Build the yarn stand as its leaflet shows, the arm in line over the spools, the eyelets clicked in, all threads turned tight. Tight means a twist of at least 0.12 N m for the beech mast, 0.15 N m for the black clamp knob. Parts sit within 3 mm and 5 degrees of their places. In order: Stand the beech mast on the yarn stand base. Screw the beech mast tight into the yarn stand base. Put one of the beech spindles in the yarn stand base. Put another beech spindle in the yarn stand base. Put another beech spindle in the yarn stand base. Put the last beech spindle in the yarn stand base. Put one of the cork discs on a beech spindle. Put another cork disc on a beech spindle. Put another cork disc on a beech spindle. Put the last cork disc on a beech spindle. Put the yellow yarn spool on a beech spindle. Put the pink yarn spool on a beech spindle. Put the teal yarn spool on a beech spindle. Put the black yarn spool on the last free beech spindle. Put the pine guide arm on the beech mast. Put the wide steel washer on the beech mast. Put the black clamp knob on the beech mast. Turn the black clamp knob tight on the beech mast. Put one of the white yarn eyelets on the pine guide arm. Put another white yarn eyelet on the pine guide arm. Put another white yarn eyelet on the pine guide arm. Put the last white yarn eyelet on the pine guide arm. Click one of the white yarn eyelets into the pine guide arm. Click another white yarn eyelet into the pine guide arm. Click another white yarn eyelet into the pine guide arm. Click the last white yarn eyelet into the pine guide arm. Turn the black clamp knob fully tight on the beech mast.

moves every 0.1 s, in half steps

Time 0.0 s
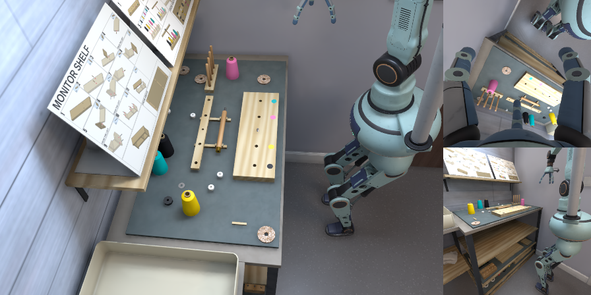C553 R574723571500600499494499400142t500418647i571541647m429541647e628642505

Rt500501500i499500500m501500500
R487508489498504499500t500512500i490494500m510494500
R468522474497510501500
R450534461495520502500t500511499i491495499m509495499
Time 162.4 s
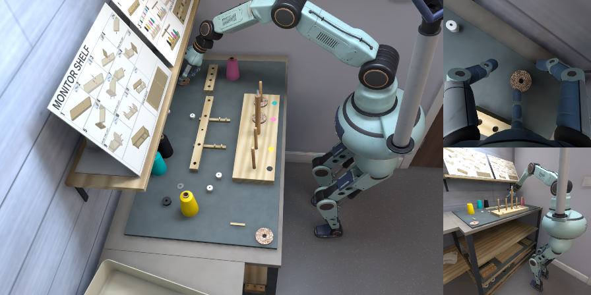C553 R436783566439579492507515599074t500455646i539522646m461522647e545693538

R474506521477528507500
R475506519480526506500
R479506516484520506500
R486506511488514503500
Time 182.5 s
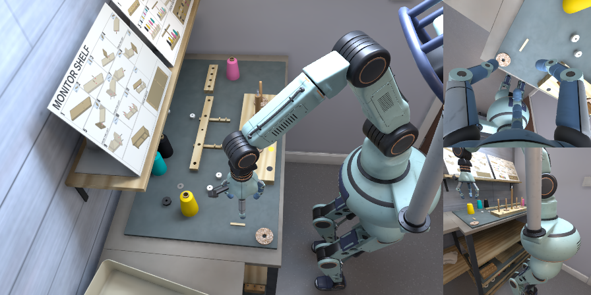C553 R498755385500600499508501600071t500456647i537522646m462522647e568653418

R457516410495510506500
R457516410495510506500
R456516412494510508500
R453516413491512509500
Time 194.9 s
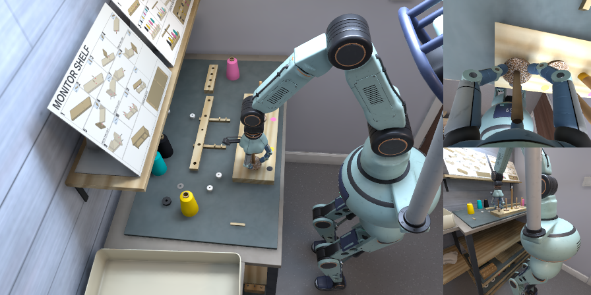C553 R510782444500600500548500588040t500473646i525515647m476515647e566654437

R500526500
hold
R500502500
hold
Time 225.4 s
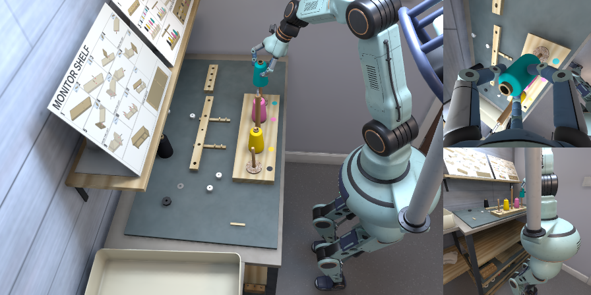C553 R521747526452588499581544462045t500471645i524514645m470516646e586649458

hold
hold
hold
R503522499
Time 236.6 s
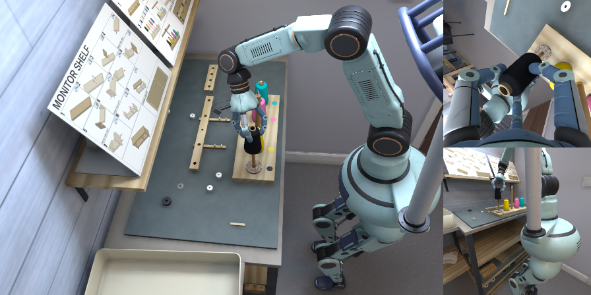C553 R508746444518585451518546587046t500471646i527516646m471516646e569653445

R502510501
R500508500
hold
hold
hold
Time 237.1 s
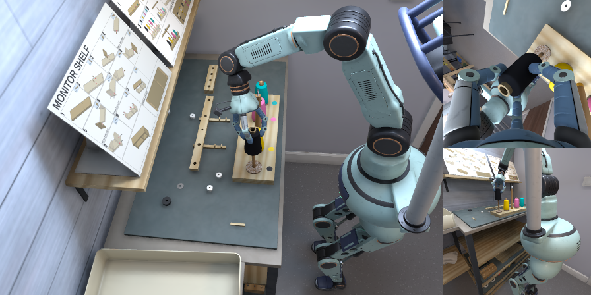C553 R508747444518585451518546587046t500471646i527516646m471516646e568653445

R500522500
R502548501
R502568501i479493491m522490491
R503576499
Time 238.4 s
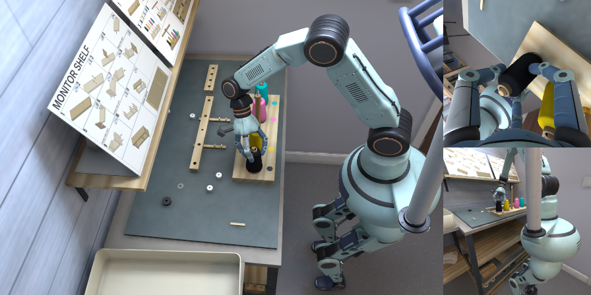C553 R509773444518585451518546587046t500471646i526516646m471516646e557661450

R499498502t500498500i502501500m498501500
R498494504t500496500i504502500m497502500
R496482513t500491500i507504500m494504500
R491468522t500491500i507504500m494504500
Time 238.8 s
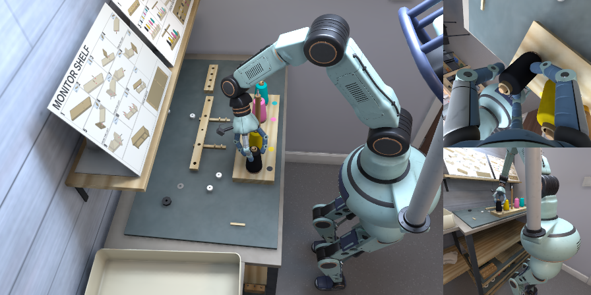C553 R508772444518585451518546587052t500467646i529517646m468517646e558661450

R487456532t500494500m497503500
R484452537
R483462530501496503500t500499501i501500501
R481480515503490508500
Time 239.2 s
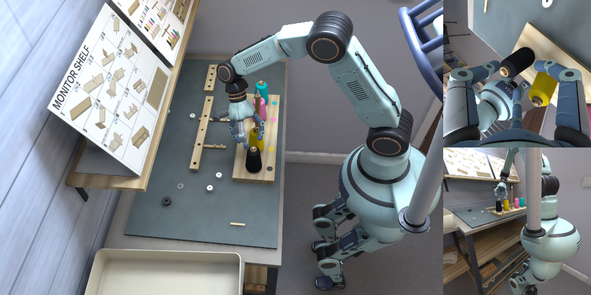C553 R505762452517586451517546587066t500460646i535521646m464521646e559660451

R473490509506482514500
R466496510507474521500
R464500511507470523500
R460502514507470523500
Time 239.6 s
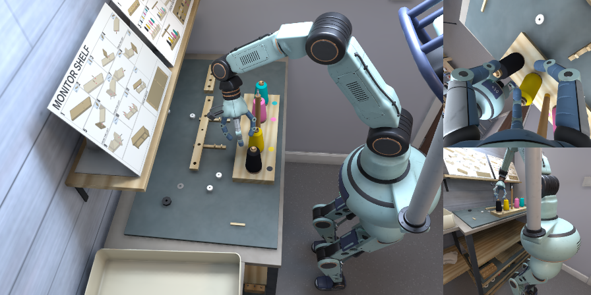C553 R499761454514589457498543590066t500459647i535521647m464521646e558660451

R462504515506472520500
R464506516506470520500
R462508519507470521500
R464510520507470521500
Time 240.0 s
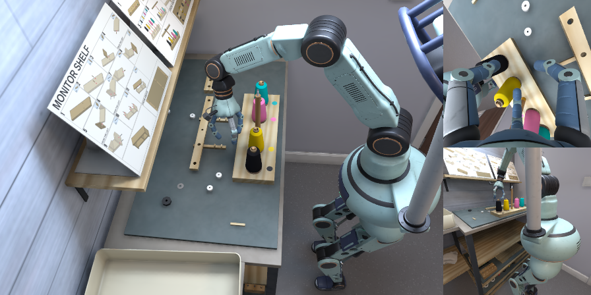C553 R489762458507593465468536588066t500459647i535521647m464521646e555663451

R462512524508468520500
R464514525508468520500
R465516527509468518500
R466516530511470519500
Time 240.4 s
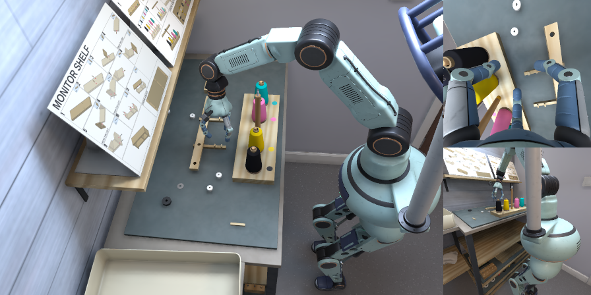C553 R481765464501596471442524578066t500459647i535521647m464521646e552666452

R465518532512468517500
R466520535513468515500
R465520536513468515500
R468522538513468515500
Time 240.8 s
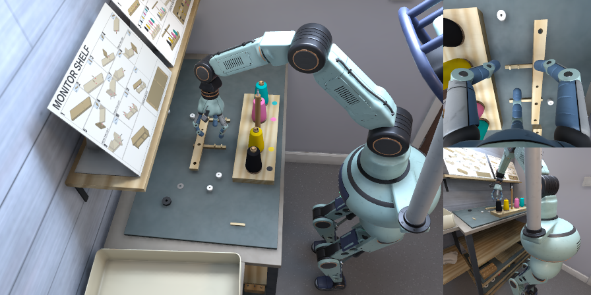C553 R473770472496598479423510562066t500459647i535521647m464521646e548670455

R470524539514468513500
R469524541516468512500
R470528543518468509500
R470530548518468509500
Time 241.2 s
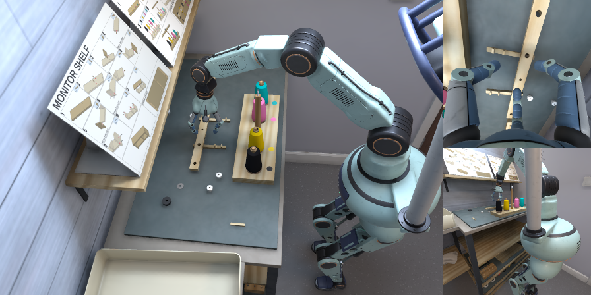C553 R466776481491599489409496541066t500459647i535521647m464521646e543676457

R470530548519468507500
R475532548520470505500
R481532540516476503500
R486528529513482502500
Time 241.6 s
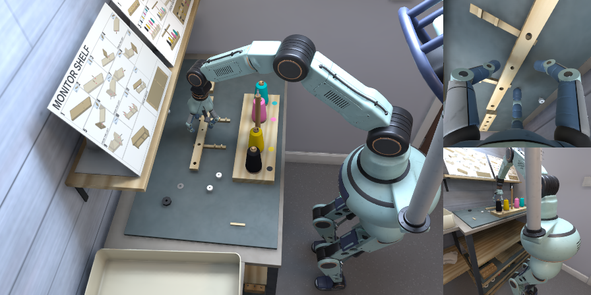C553 R460782491489599498403489521066t500459647i535521647m464521646e539683460

R492516516
R498506504502498501500
hold
hold
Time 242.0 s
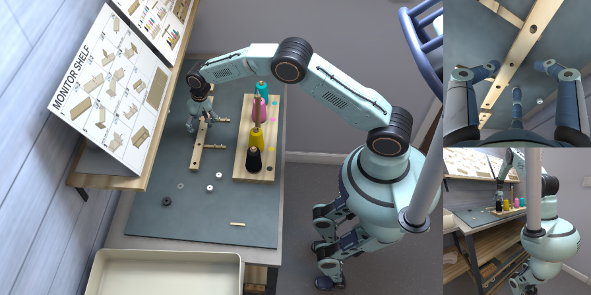C553 R459785494488599502402488514066t500459647i535521647m464521646e538685461

hold
hold
R502516501
R502532501
R499538502
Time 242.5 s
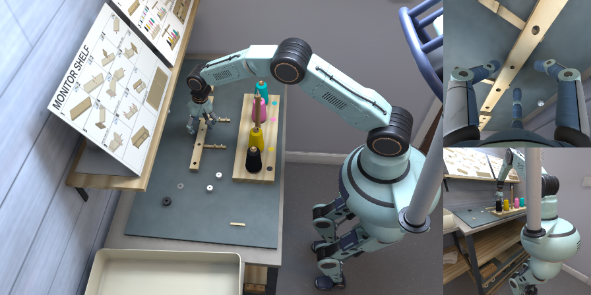C553 R459787494488599502402488515066t500459647i535521647m464521646e537686461

R500534500
R500526500
R500518500
hold
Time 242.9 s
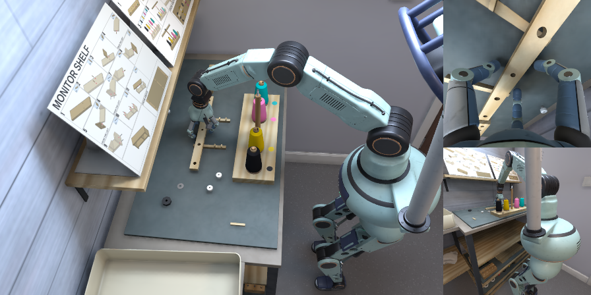C553 R459794494488599502402488515066t500459647i535521647m464521646e536689462

hold
R500500500
hold
Rt500506500i495497500m505497500
Rt500512500i489494500m510494500
Rt500512500i489494500m510494500
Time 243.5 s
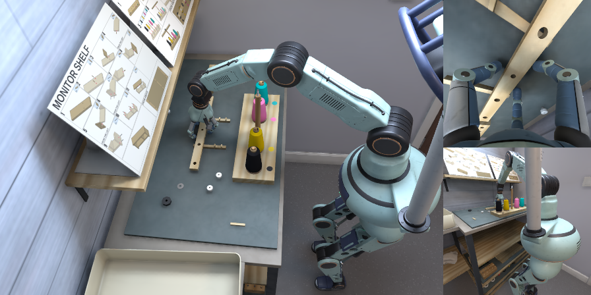C553 R459795494488599502402488515061t500462647i533519647m466520646e536689462

Rt500511500i490494500m510494500
Rt500501500i495497500m504498500
Rt500499499i496497499m504497500
Rt500505498i495496498m503497499
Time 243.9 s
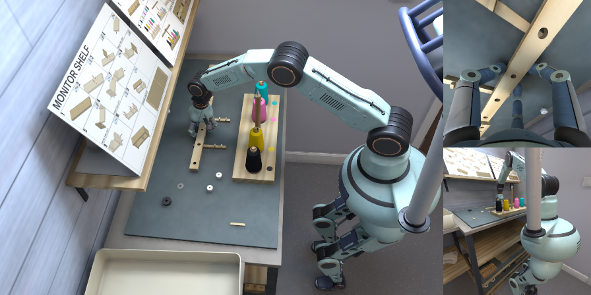C553 R459794494488599502402488515043t500469647i524515647m475515647e536689462

Rt500512496i490493495m509494496
Rt500517495i485490493m514491493
Rt500517494i485489492m515490493
Ri488489494m511491495
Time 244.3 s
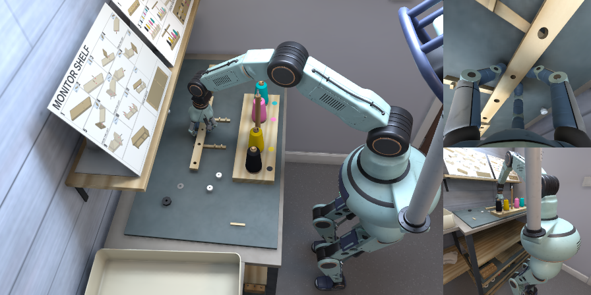C553 R459795494488599502402488515032t500471647i515514644m483514644e536689462

Ri493490496m506491497
R500498500i495489496m504491497
R500486500m503491497
R503472499
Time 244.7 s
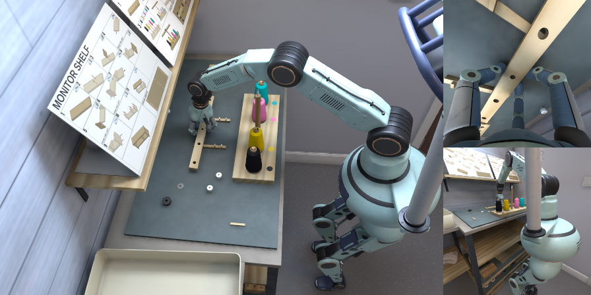C553 R459793494488599502402488515030t500471647i514514644m485513644e536689462

R514450498
R526430497i496488496m503490497
R545420495499500497500
R559420493i497487496m502489497
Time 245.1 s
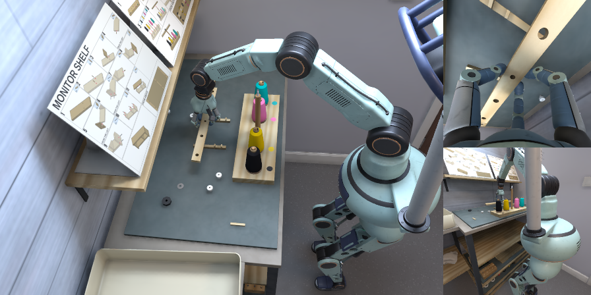C553 R465780493488599502402488515030t500471647i514513644m484513644e543678459

R565422494499500497500
R566420496498498495500
R565422498
R563422499500500496500i498487497m501490498
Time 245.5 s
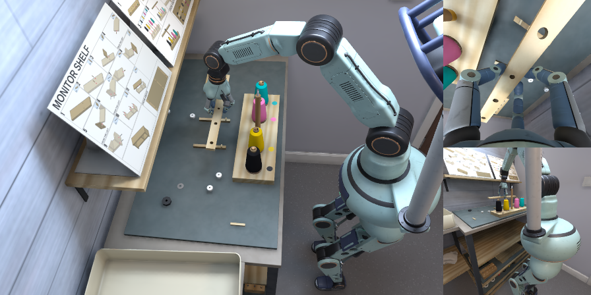C553 R479762492490600501401490514030t500470647i515513644m484512644e556664455

R563418499501498494500
R561418498501498494500
R559418497501498494500
R560418495
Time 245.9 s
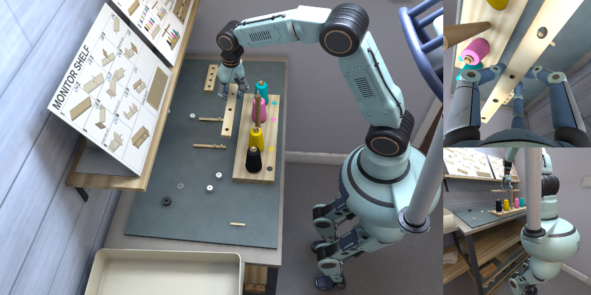C553 R491746492493600501401493513030t500470647i515512644m484512644e569654450

R561422489500500496500t500518493m499490498
R559428484498500495500
R548452483i499487497
R534478485
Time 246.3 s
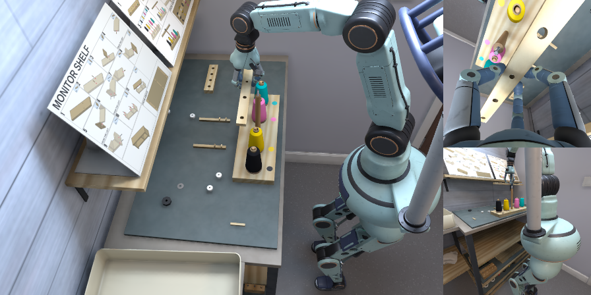C553 R504730490495600501401495512030t500470647i515512644m484512644e581648444

R518494491
hold
hold
hold
